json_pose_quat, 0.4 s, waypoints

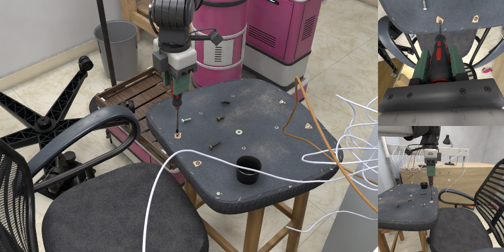R 549 456 834, 0 0 -100, 10 99 0, 30. Camera 1015 1031 1399, -48 -55 -69, -75 67 -1
{"arm": {"position": [0.549, 0.456, 0.834], "rotation": [0.001, 0.052, 0.999, -0.002], "gripper": 0.030}}

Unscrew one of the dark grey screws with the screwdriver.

{"arm": {"position": [0.548, 0.454, 0.838], "rotation": [0.000, -0.157, 0.988, -0.002], "gripper": 0.000}}
